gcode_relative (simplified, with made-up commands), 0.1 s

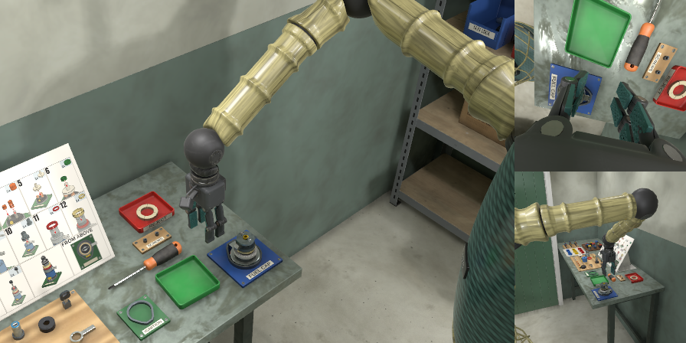R 719 -264 115, -1 0 -100, 81 -59 -1, 51. Camera 411 780 1201, 14 -75 -64, -98 -22 4

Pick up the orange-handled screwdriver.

G91 G1 X21.7 Y4.8 Z0.1
